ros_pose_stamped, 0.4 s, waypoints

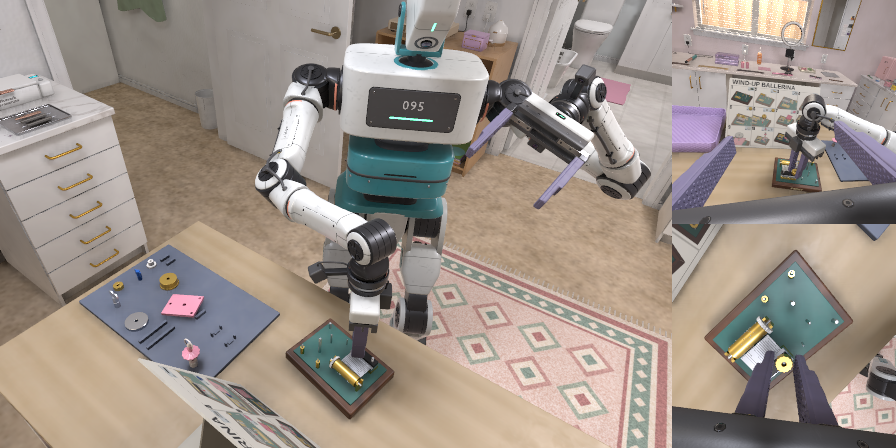R 576 -84 866, 0 1 -100, -100 1 0, 26. L 450 132 1192, 72 -63 -30, -56 -77 29, 128. Base. Camera 1086 -131 1562, -78 -2 -62, -7 100 6
right_pose: {position: {x: 0.5763, y: -0.0843, z: 0.8659}, orientation: {x: -0.702, y: 0.712, z: 0.002, w: 0.004}}
right_gripper: {position: 0.0257}
left_pose: {position: {x: 0.4502, y: 0.1322, z: 1.1918}, orientation: {x: 0.789, y: -0.164, z: 0.515, w: 0.292}}
left_gripper: {position: 0.1280}
base: {forward: 0.0000, left: 0.0000, turn_left: 0.000}

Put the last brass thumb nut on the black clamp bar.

right_pose: {position: {x: 0.5756, y: -0.0868, z: 0.8781}, orientation: {x: -0.701, y: 0.713, z: 0.002, w: 0.004}}
base: {forward: -0.0002, left: 0.0000, turn_left: 0.000}
